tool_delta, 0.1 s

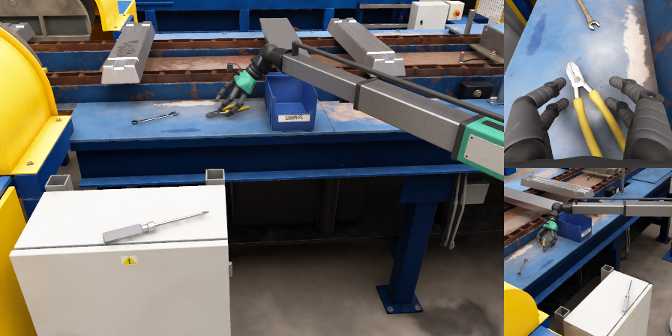R -100 666 1534, -67 73 -13, -19 0 98, 64, tips 18 -40 147, 18 40 147, -18 35 146, -18 -40 146. Camera 1644, 0 52 86, 100 0 0

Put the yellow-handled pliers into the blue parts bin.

R496503497504499496501t500499500i500500500m500503501r500500500
